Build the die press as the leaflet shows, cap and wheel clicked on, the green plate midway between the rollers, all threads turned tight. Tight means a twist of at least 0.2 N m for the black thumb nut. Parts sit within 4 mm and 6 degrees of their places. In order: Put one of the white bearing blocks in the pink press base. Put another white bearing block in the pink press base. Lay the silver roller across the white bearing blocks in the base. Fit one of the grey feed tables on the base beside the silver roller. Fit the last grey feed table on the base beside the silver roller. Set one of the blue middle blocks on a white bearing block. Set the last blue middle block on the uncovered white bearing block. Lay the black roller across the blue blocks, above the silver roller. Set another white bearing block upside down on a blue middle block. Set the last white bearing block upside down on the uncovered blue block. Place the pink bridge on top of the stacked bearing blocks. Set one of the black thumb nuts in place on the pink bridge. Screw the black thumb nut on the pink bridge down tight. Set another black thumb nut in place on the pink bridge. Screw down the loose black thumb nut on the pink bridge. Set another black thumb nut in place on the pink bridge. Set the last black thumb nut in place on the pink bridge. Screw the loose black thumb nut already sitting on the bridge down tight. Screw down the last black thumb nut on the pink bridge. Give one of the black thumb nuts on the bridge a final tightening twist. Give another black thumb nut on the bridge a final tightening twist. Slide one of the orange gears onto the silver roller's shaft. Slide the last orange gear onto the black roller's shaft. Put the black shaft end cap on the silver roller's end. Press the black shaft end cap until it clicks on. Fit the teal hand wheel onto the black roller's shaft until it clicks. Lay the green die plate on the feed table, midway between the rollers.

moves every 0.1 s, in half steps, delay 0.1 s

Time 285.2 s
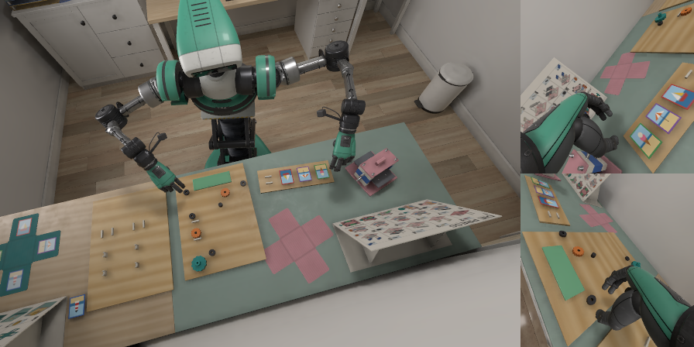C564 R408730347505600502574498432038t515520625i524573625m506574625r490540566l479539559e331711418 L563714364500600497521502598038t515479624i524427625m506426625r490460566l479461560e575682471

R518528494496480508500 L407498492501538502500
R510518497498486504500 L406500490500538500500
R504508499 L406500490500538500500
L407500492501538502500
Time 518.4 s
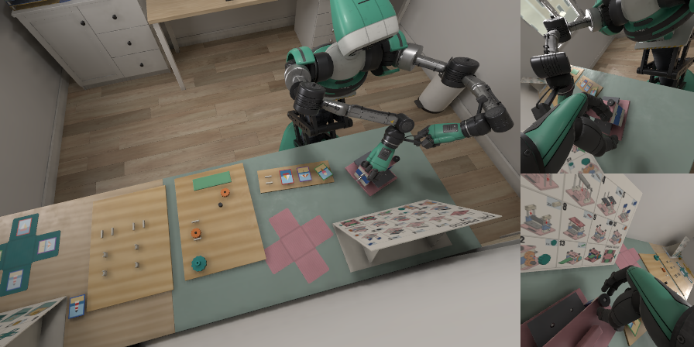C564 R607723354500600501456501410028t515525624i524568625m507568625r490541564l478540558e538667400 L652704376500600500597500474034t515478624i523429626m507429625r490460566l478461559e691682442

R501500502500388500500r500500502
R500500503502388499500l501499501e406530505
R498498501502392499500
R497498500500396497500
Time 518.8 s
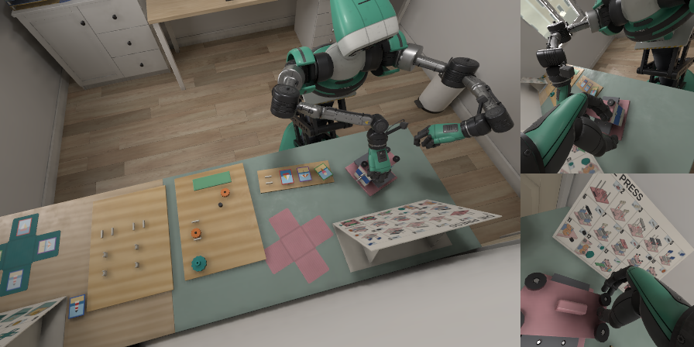C564 R607723354499600501537501407028t515525624i524568625m507568625r490541566l479539559e517670400 L652704376500600500597500474034t515478624i523429626m507429625r490460566l478461559e691682442

R499502498500398497500
R500500497502400499500
R502498496502402499500e509564481
R500498497502398499500e535570474
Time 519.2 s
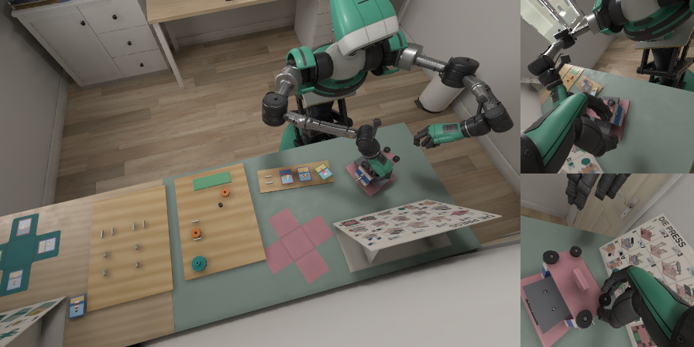C564 R606723354499600499591501458028t515525624i524568625m507568625r490541566l479539560e509680400 L652704376500600500597500474034t515478624i523429626m507429625r490460566l478461559e691682442

R499502498502392499500
R500500500502388499500
R501500502500388500500t500503500i500498500m500498500
R501498502500388500500t500506500i500496500m500495500
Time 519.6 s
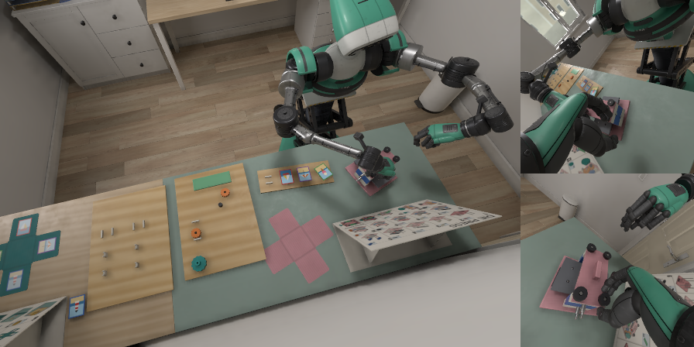C564 R606723354500600500593500536028t515525624i524568625m507568625r490541566l479539560e520692395 L652704376500600500597500474034t515478624i523429626m507429625r490460566l478461559e691682442

R500498500500396500500
R500498503500438503500t500501500i500499500m500499500
R500498503500488503500t501507498i499498499m499498499l500500499
R497500500498544501500t501517494i499494498m499494497r500500497l500500498e438500494
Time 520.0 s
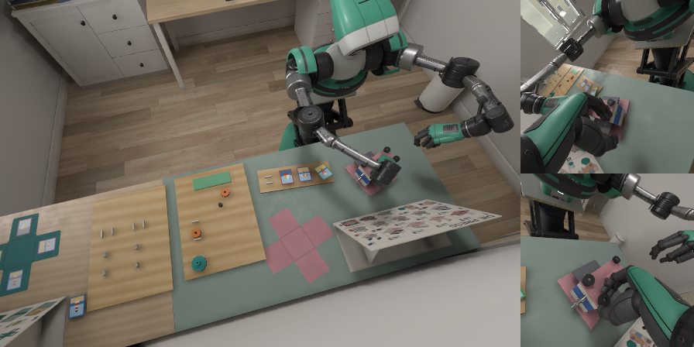C564 R606723354500600500559500581022t515528625i524565625m507565625r490541566l479539560e543691394 L653704376500600500597500474034t515478624i523429626m507429625r490460566l478461559e691682442

R497500500498586501500t502523492i499491497m499491496l501500497
R500500503500606500500t503525491i499489497m500491496r500500497
R501498502500612500500i498488496m500490496r500500497l501501497e386496517
R502500503500610500500t505524491i498487496m500489496
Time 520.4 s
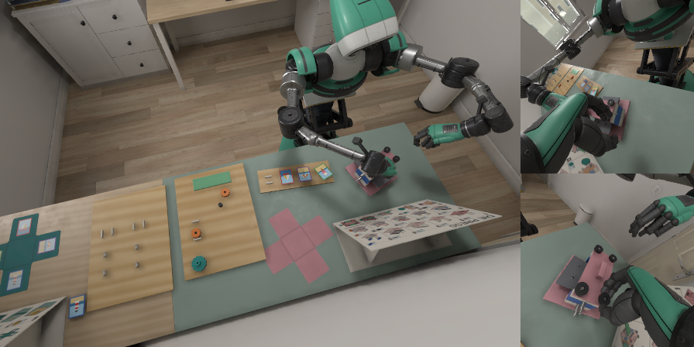C564 R606723354499600500595501532017t514532624i524564625m506563624r490540563l479539557e525692394 L652704376500600500597500474034t515478624i523429626m507429625r490460566l478461559e691682442

R502500503499606498500t505523492i498488497m499490497r500500497l500500498
R501500502499604498500t505521492i498490497m499491497r500500497l500500498e449464522
R501500502499602498500t505519493i498491497m499493497l500500498
R501500502500600500500t504516495i499493498m500495498r500501497l500501498
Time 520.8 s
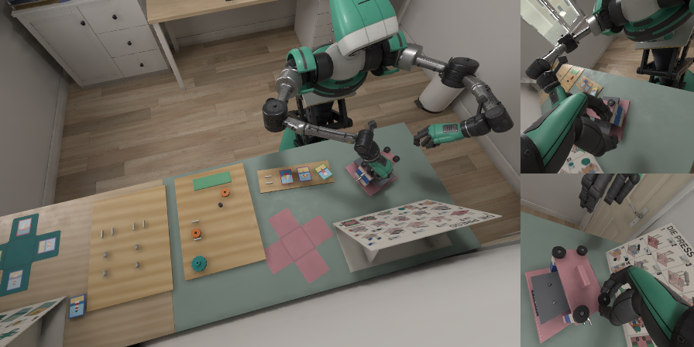C564 R606723354499600501589501455016t514531624i523563625m506562624r491540559l479540554e509687398 L652704376500600500597500474034t515478624i523429626m507429625r490460566l478461559e691682442

R501500502498602501500t504514496i499494498m500496498l500501498e526456501
R503500500498606501500t504512496r499501498
R503500500498610501500r499501499l500501499e570460493
R502500499498610501500t503513496
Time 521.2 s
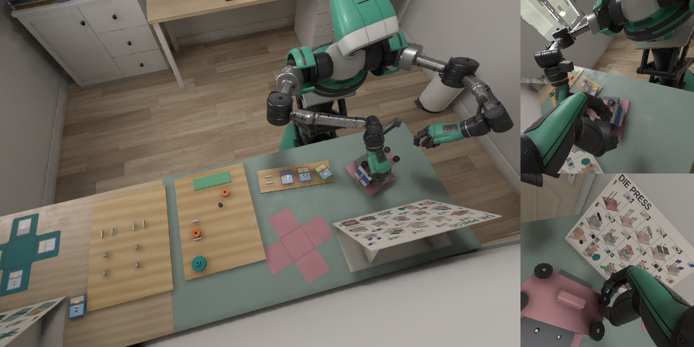C564 R606723354501600501533501406017t514531624i523564625m506562624r490541557l479541552e513678399 L652704376500600500597500474034t515478624i523429626m507429625r490460566l478461559e691682442

R502500499498610504500t504518495i499491498m500493498r500502499e598468495
R502498499500612503500t504521493i499490497m500492497
R502498499500612503500e608484505
R502500499500610503500e612492510
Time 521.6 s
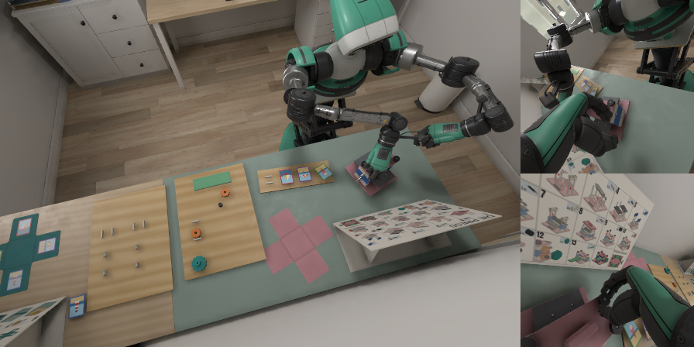C564 R607723354502600501454501411017t514531624i524563625m506562624r490543556l478541551e532673397 L652704376500600500597500474034t515478624i523429626m507429625r490460566l478461559e691681442

R500498500500610503500t504519494m500493497e609492519
R500498500500588503500t502510498i499496499m500497499e590494521
R500496497500548503500t499500500i499500500m500500501
R499496498500516500500t500499500i500501500m500501500
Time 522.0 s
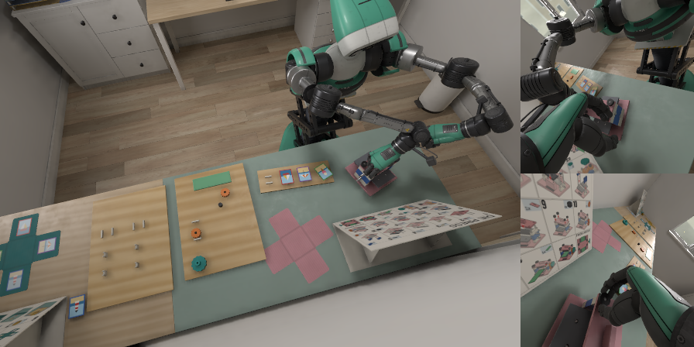C564 R607723354500600500408500461018t513530624i524564625m506563625r490543556l478541551e553671400 L653704376500600500597500474034t515478624i523429626m507429625r490460566l478461559e691682442

R498500501500504500500t501499500i500502500m500501499
Rt502499500i500502500m500502499
Rt501498500i500503500m500502500
R500498500i500501500m500502500
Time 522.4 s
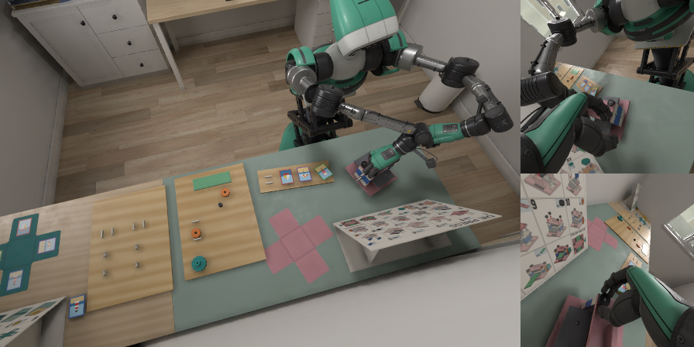C564 R607723354500600500407500464022t513528624i523566625m506565624r490543556l478541551e555671401 L652704376500600500597500474034t515478624i523429626m507429625r490460566l478461559e691682442

hold
Ri500501500m500502500r500499502l500499503
Rt501499500m500502501r500498506
Rr500498504l501497504
R500500500500476500500r500497504l501499505
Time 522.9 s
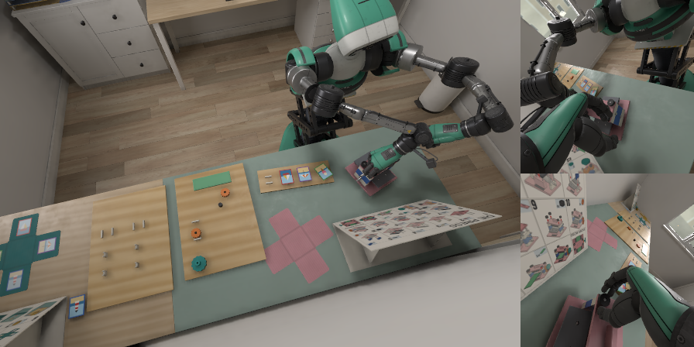C564 R607723354500600500407500464025t514526624i523567625m506567624r490542557l478541553e555671401 L652704376500600500597500474034t515478624i523429626m507429625r490460566l478461559e691682442

R499500498500432500500m501501500r500498504e440474497
R497498500500400500500
R497498502500388500500i500501500l500500502e397474499
R498498501502388499500r500501502
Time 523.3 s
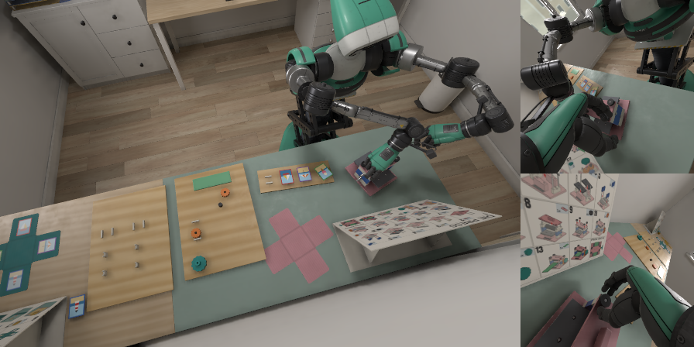C564 R607723354500600500430500428027t515526624i523568625m506568625r490539564l479539558e544667400 L653704376500600500597500474034t515478624i523429626m507429625r490460566l478461559e691682442

R498500501502388499500
R500500500502388499500e400520502
R500500500500388500500
R501498502500390497500
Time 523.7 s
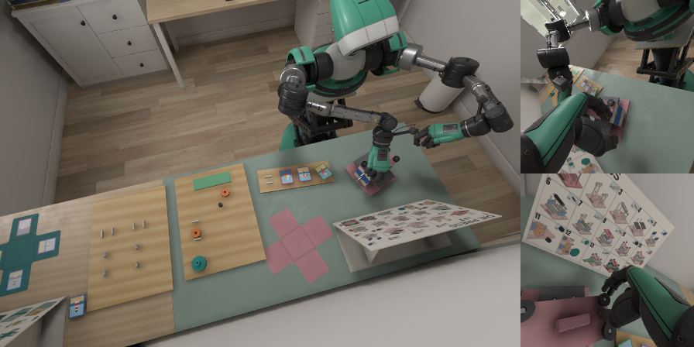C564 R607723354499600501507501400028t515526624i523569625m507568625r490540566l479539559e522668400 L652704376500600500597500474034t515478624i523429626m507429625r490460566l478461559e691682442

R498500501502396499500e440544502
R499500498502400499500
R500500497500402497500
R500498497500402497500e506564481
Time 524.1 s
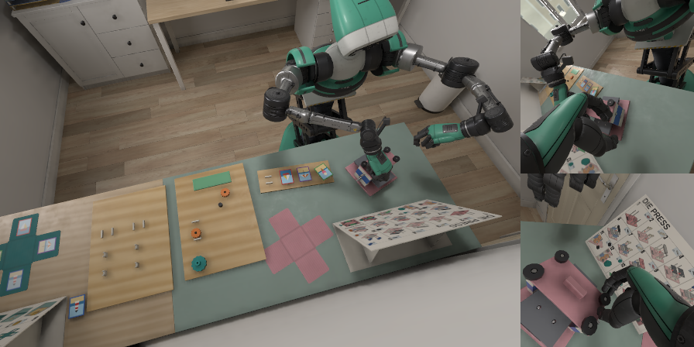C564 R606723354498600500576501435028t515526624i523569625m507568625r490540566l479539559e509677401 L652704376500600500597500474034t515478624i523429626m507429625r490460566l478461559e691682442

R499500498502396499500e533576473
R500502500503390500500
R500502500503388500500
R500498500500388500500t500503500i500499500m500498500
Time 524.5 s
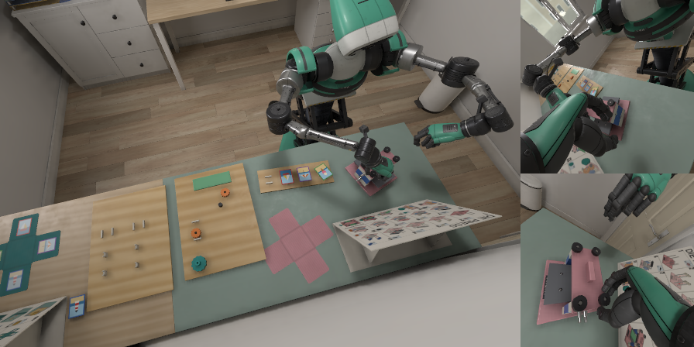C564 R606723354499600500600501495028t515526624i523569625m507569625r490540566l479539559e515690396 L652704376500600500597500474034t515478624i523429626m507429625r490460566l478461559e691682442

R500498500500390500500t500505500i500497500m500496500
R501498502500396500500m500496500
R501498502500438500500i500497500m500496500
R500498503500488503500t500499500i500497500m500501500e517488503
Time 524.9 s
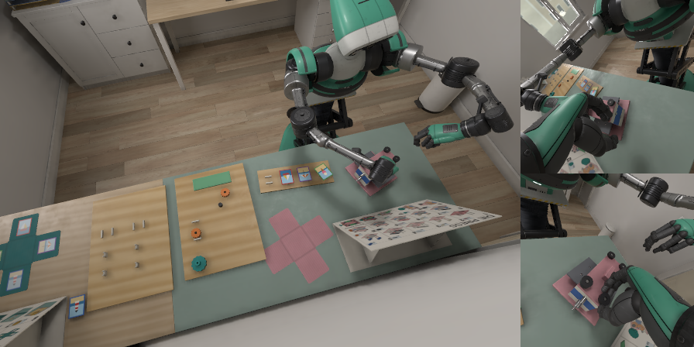C564 R606723354501600500565499576022t515529624i523566625m507566625r490540566l479539559e540692393 L652704376500600500597500474034t515478624i523429626m507429625r490460566l478461559e691682442

R498500501498544504500t500506498i500499500m500498499
R499500498500586503500t501520494i499494498m499492497r500501498l500500498
R498498501500606500500t503530488i498489496m499486494r500500497l501500497e374506508
R500498503499612498500t504529489i498487496m499486494
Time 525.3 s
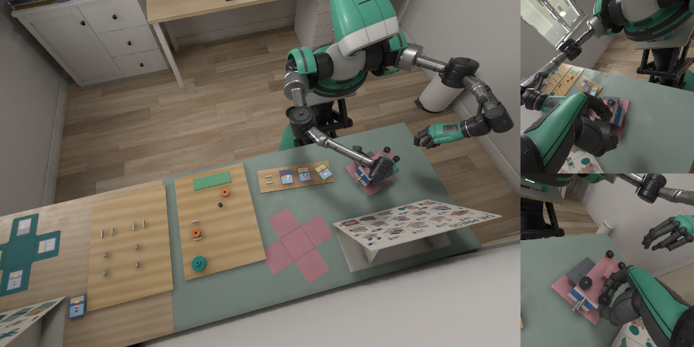C564 R606723354499600500581501559019t515530624i523564625m507565625r490540565l479539559e532692393 L652704376500600500597500474034t515478624i523429626m507429625r490460566l478461559e691682442

R501498502499610498500t503527489r500500497l501501497
R501498502499606498500t503524491i498488496m500487495r500500497e428472524
R503498500499602498500t503521492i499490497m500489496l500500498
R503500500499602498500t503519494i499493498m500491497r500500497l500500498
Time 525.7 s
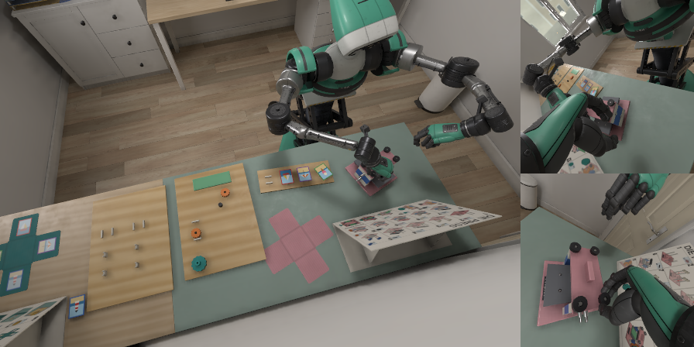C564 R606723354499600500598501482016t514532624i523563625m506564624r490540561l479540555e511689397 L652704376500600500597500474034t515478624i523429626m507429625r490460566l478461559e691682442

R501500502500602500500t503517495m499492497l500500498e498450511
R501500502500604500500t503515496i499495499m499493498r500501497l500501498
R502500499500606500500t503511497i499496499m500494498l500501498
R502500499500608500500t503510497
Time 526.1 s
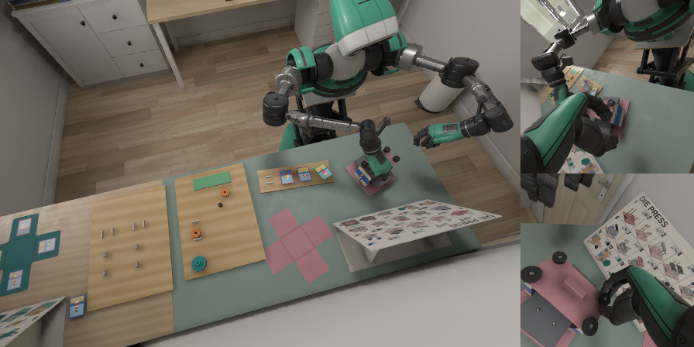C564 R606723354500600501559500420017t514532624i524564625m506564625r491540558l479540553e510679399 L652704376500600500597500474034t515478624i523429626m507429625r490460566l478461559e691682442

R500500497500610503500t502509498i499497499m500495498r499501499l500501499e586466491
R500498497500612503500t502508498l500501499
R500498497500612503500m500496498r499501499e605480497
R499498498500612503500t502510497r500501499
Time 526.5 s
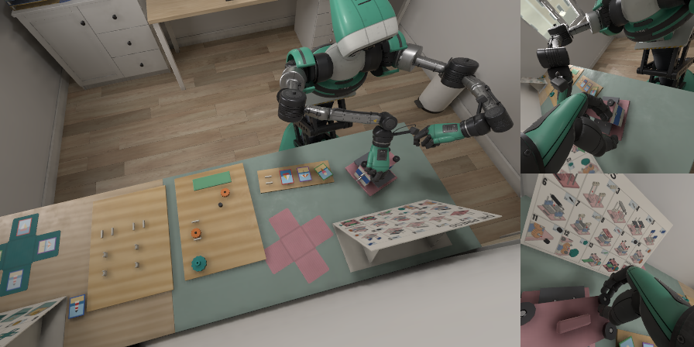C564 R607723354501600501484501401018t515530624i524564625m506563625r490542557l478541551e526673398 L652704376500600500597500474034t515478624i523429626m507429625r490460566l478461559e691682442

R498498501500612503500t503512497e609500506
R500500500501612502500t503513496m500496498e611492520
R500498500501590502500t501506498i500498499m500498499e591490522
R500496500498548501500t500499500i500499500m500500501
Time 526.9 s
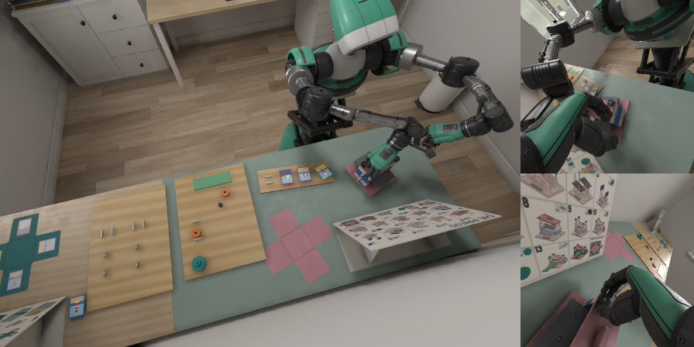C564 R607723354501600500423501436018t515530624i524563625m506563625r490542556l478542551e549671399 L652704376500600500597500474034t515478624i523429626m507429625r490460566l478461559e691682442

R497496500500516500500t500498500i500501500m500501500e518494507
Rt501498500i500502500m500501500
Rt501498500i500503500m500502499
R501500502501500502500t501498500i500503500m500503500
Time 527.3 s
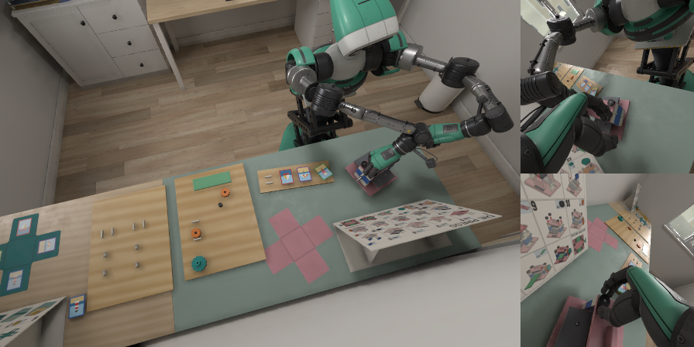C564 R607723354501600500407501464022t514527624i524564625m506565625r490542556l478542551e555670401 L652704376500600500597500474034t515478624i523429626m507429625r490460566l478461559e691682442

Rt500498500i500501500m500502500
Rt500498500r500498502l500499502
Ri500501500m500501500r500499504l500499503
Rl501497504
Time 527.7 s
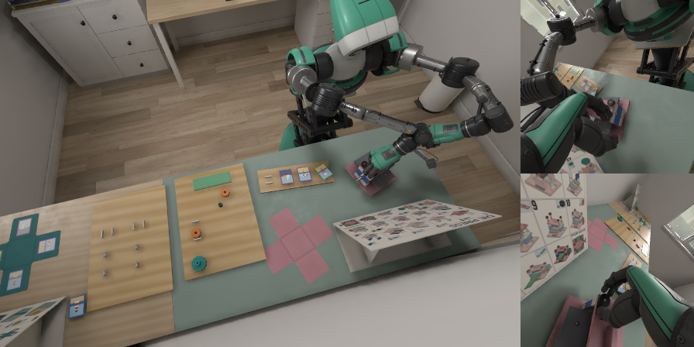C564 R607723354500600500407500464027t514525624i524567625m506567625r490542556l478542551e555670402 L652704376500600500597500474034t515478624i523429626m507429625r490460566l478461559e691682442

Rt501500500r500499507l501498505
R500500500500476500500i500501501r500499505l500500503
R500500500500436500500r500499504l500500503
R497498500500406500500r500500502
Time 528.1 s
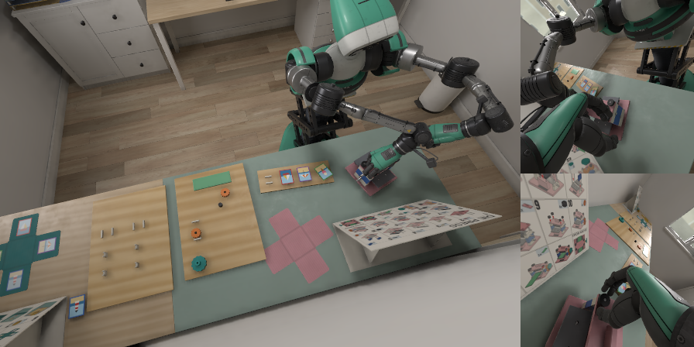C564 R607723354500600501409500458028t515525624i524568625m506568625r490540563l479539557e554669401 L653704376500600500597500474034t515478624i523429626m507429625r490460566l478461559e691682442

R497498502502396499500r500500502l501499502e402476498
R497500502502394499500
R498500501500394500500l500500501e398502501
R500500500500394500500
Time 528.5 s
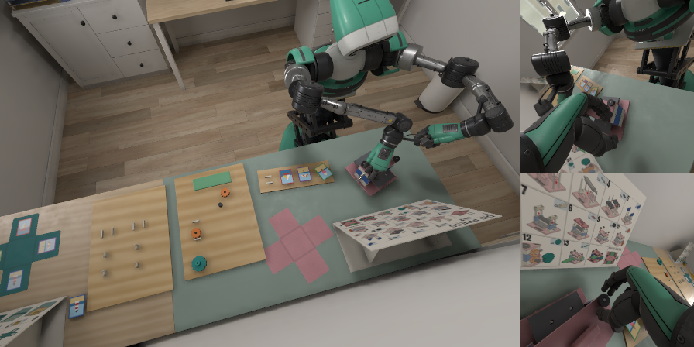C564 R607723354500600501452501412028t515525624i524568626m506568625r490540566l479539559e534665400 L652704376500600500597500474034t515478624i523429626m507429625r490460566l478461559e691682442

R501500502502394499500e411524504
R500502500502394499500
R500500500500396497500
R500500500500398497500t500505500i500494500m500496501e452548498
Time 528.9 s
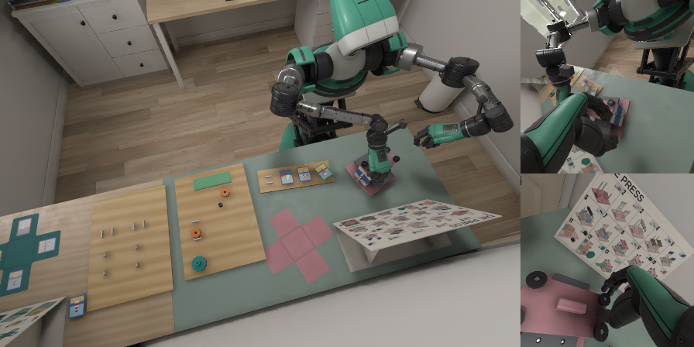C564 R607723354499600500539501408028t515525624i524568626m506568625r490540566l478539559e515670401 L652704376500600500597500474034t515478624i523429626m507429625r490460566l478461559e691682442

R499500498502400499500
R498498497502420499500m500496500
Rt500502499i500498499m500499499
R500500500502512499500t501511497i499493498m500495498r500501498l501501499
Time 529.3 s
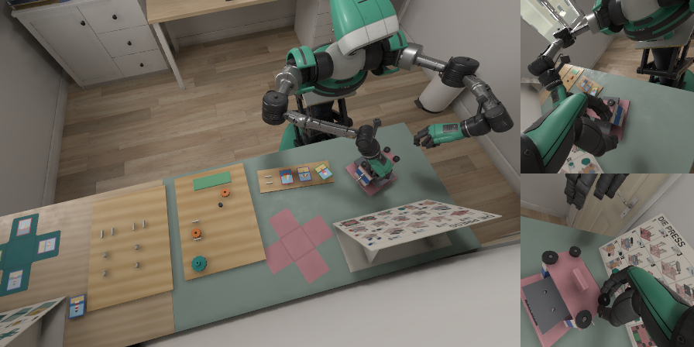C564 R606723354499600500586501450021t515528624i524565626m506565626r490540566l478539559e509680400 L652704376500600500597500474034t515478624i523429626m507429625r490460566l478461559e691681442

R498500501500558500500t502520493i498489496m500492496r500500497l501500497e502466509 Le500498500
R498500501500586500500t502522492i498488496m500490496l501501497
R500500500500598500500t503521493i498487496r500500497
R502500499500602500500t503519494r500500497l500500498e554450502
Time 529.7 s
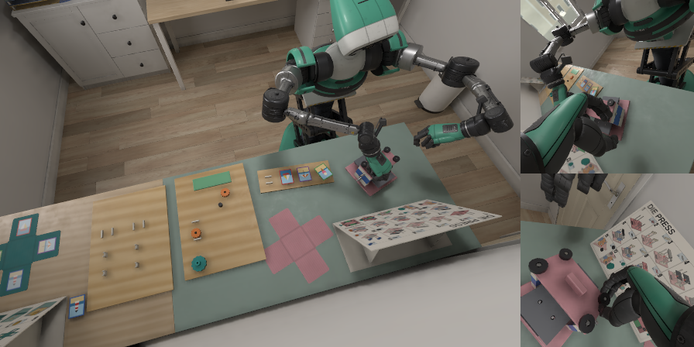C564 R606723354500600501570501428017t515531623i524564625m506563624r490540564l479539557e509675401 L652704376500600500597500474034t515478624i523429626m507429625r490460566l478461559e691681442

R500500500498604501500t503518494i498488496r500500497l500500498
R500498500498604501500t503517495i498490497m499493498r500500497l500500498
R499498498498604501500t503515496i498491498m499495498r500500497l500501498e593474498
R499498498500604500500t503513497i498492498l500501498
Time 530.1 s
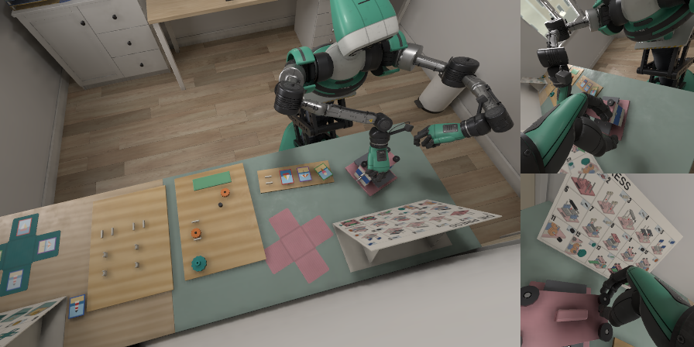C564 R606723354500600500511500401017t514531624i525563625m507562624r490540561l479540555e523667401 L652704376500600500597500474034t515478624i523429626m507429625r490460566l478461559e691681442

R499498498500604500500t503512497i498493498m500497499r500501498l500501498e603496501
R500498500500604500500t503510497i498495498m500499499l500501498
R500498500500604500500t503508498i499496499r499501498
R500498500500590500500t502505499i499497499m500499500r500500499
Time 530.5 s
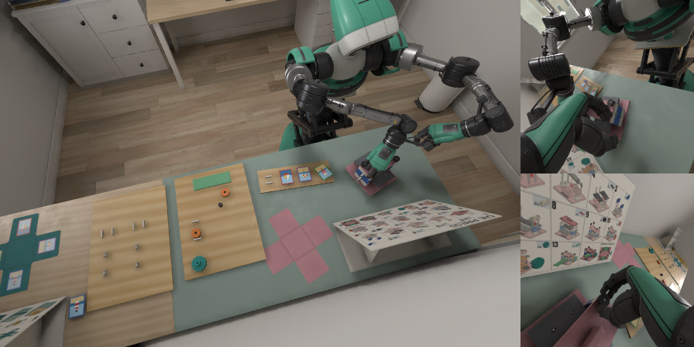C564 R607723354501600500431500427018t514529624i524562626m506562624r491541558l478541552e543665401 L653704376500600500597500474034t515478624i523429626m507429625r490460566l478461559e691681442

R500498500500556500500t501502500i500499500m500499500r500500501l500500501
R500498500500522500500t501500500i500501500m500500501
Rt502499500i500502500m500501500r500500501
R500500500t502498500i500503500m500502500
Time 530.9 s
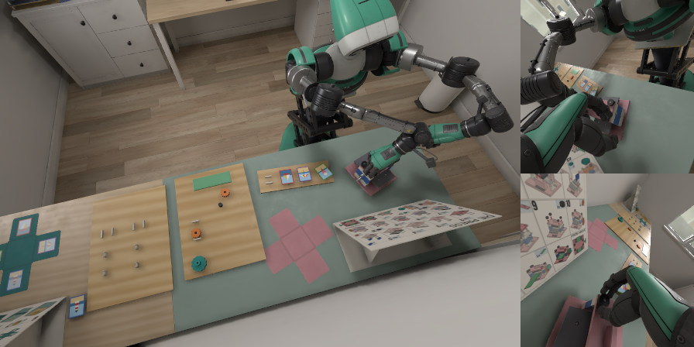C564 R607723354500600500407500464020t512528624i524563626m506563625r490541558l478541552e554670401 L652704376500600500597500474034t515478624i523429626m507429625r490460566l478461559e691681442

Rt502498500i500503500m500503499
Rt501496500i500506500m500505500r500500502l500499501
Rt501497500m500505500r500500503l500500503
Rt500499500i500503500r500500504l501498505
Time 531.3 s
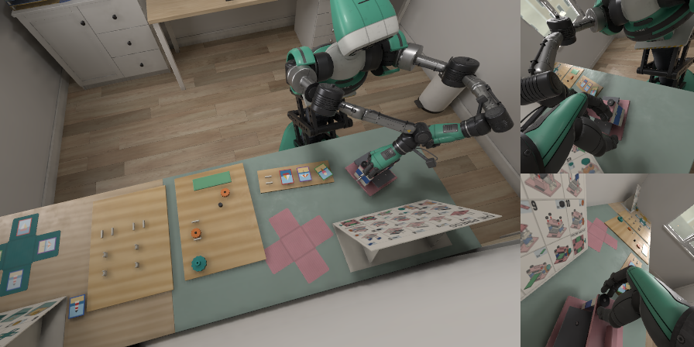C564 R607723354500600500407500464025t514526624i524566626m506565624r490541558l478541552e555670401 L652704376500600500597500474034t515478624i523429626m507429625r490460566l478461559e691681442

Rr500500502l500500503
Rr500500502
R500498500r500500502l500500502
R500494500 L497498500500494500500t500499501
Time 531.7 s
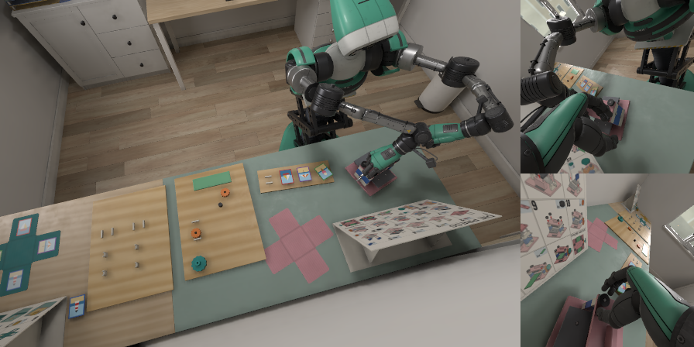C564 R607723354500600500407500464031t515524624i524570626m506569625r490541562l478541556e555670401 L652704376500600500597500474034t515478624i523429626m507429625r490460566l478461559e691681442

R500484500r500500502e504490505 L494498499501486502500
R498468501r500500502e502482509 L489498498502476503500t500499500
R495456504500498500500l500499501e496476511 L486500498502470503500
R488454507499492498500 L486500498504466502500
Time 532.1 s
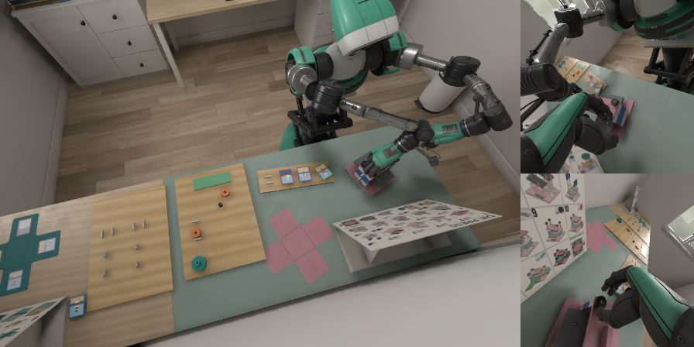C564 R607720354500600500407500464031t515524624i524570626m506569625r490541565l478540558e555668402 L651704376499600501599501484033t515477625i523429626m507429625r490460566l478461559e692681444

R478456507499484496500 L485498496504462505500
R464470509498474494500 L484498495504462505500
R456482511498468494500l501500500e420464507 L483498497504462505500
R451488511498466494500e412462515 L483498497504462505500
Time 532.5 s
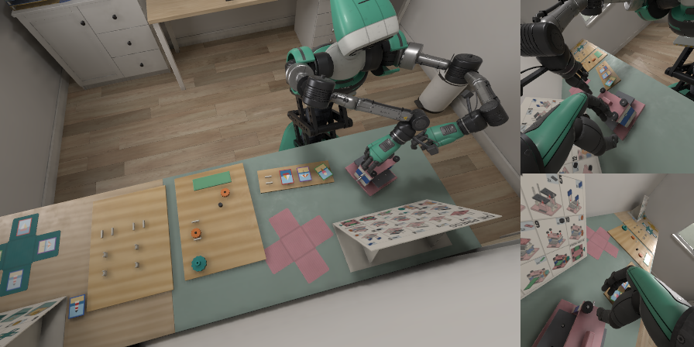C564 R602711355503600499412502453031t515524624i524570626m506569625r490541565l478539559e546662403 L648704375495600504599504511033t515477624i523429626m507429625r490460566l478461559e696682448

R451490514497466492500e407474516 L486500498502462503500
R451490514497464492500e405490513 L485500496502464503500
R451490514497464492500e406500515 L483500497504464505500
R451488511497464492500e407504519 L485498496504462505500
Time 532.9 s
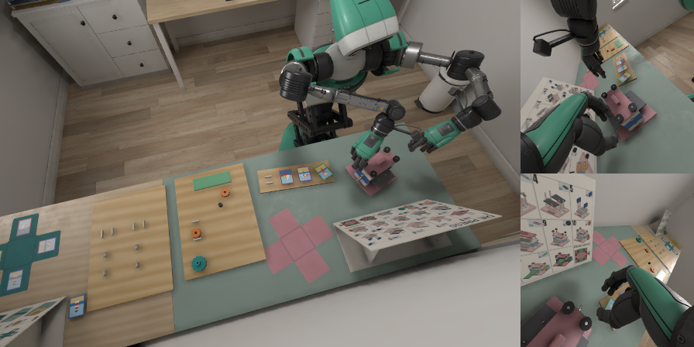C564 R591709358510599498430505429031t515524624i524570626m506569625r490541565l479539559e526657406 L644704374491599505591506542033t515477624i523429626m507429625r490460566l478461559e700682452

R452490513497464492500e410516519 L485500496504462505500
R452490513497464492500e410528519 L486498498504462505500
R452490513497464492500 L484498499505464504500
R451490511497464492500 L485498496502464503500
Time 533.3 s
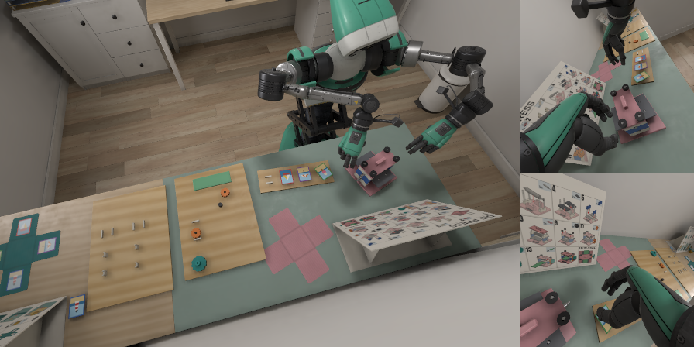C564 R580706361516599498452506413031t515524624i524570626m506569625r490541565l479539559e506660410 L640704374486599505575508566033t515477624i523429626m507429625r490460566l478461559e702681456

R452490513497464492500 L485500496502462503500
R452490513497466492500 L483498497504462505500e501482512
R452490513497466492500 L483498497504462505500e498476511
R451490511497464492500 L486498498502462503500
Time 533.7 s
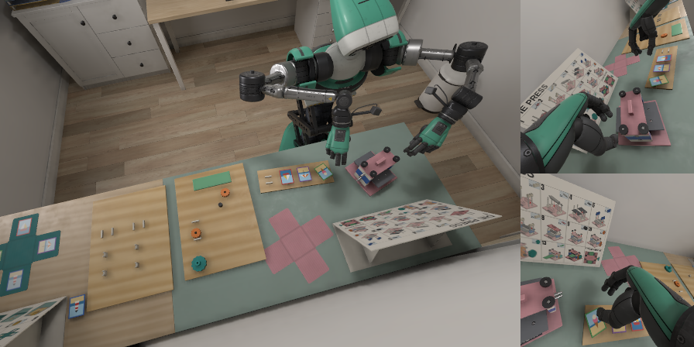C564 R570704363522598500477505403031t515524624i524570626m506569625r490541565l479539559e488668418 L637704373482598503554507584033t515477624i523429626m507429625r490460566l478461559e703678459

R451490511497464492500 L486500498504462502500
R453488510497464492500 L483498497505462504500
R454490512497464492500 L483498497504462505500
R454492512497466492500 L483500497504462505500
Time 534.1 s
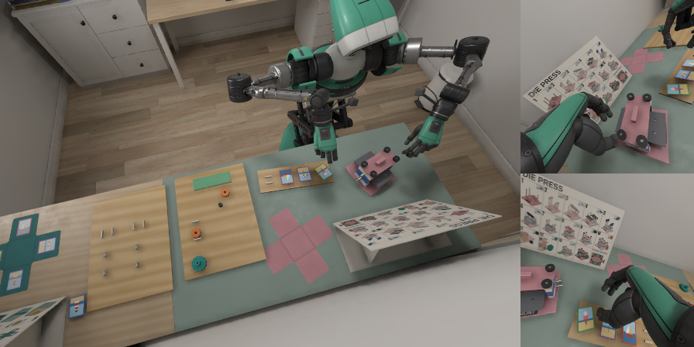C564 R560702366527596504504503400031t515524624i524570626m506569625r490541565l479539559e475679427 L633704372479598501528505596033t515477624i523429626m507429625r490460566l478461559e702674461

R460492510495470494500 L483500497504462505500
R472492506496478495500 L483498497504462505500
R484496505500486497500 L484498499504464502500e480468493
R492498503 L483500497504464502500
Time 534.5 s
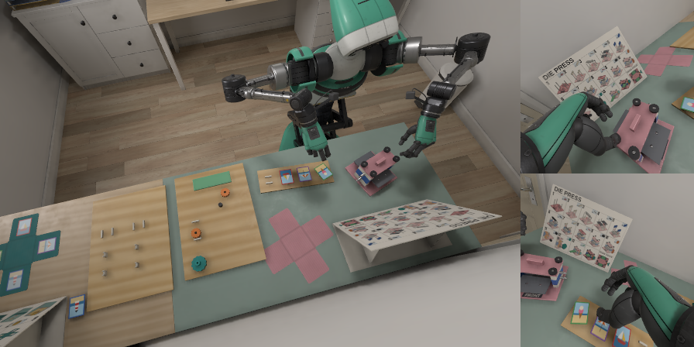C564 R553700368530595507524500403031t515524624i524570626m506569625r490541565l479539559e469688435 L629704371476597497500503600033t515477624i523429626m507429625r490460566l478461559e700669459

R497498500500498500500 L480498497504462502500
R500500500 L472500496504462499500
L462498493505464496500
L451500491507464492500
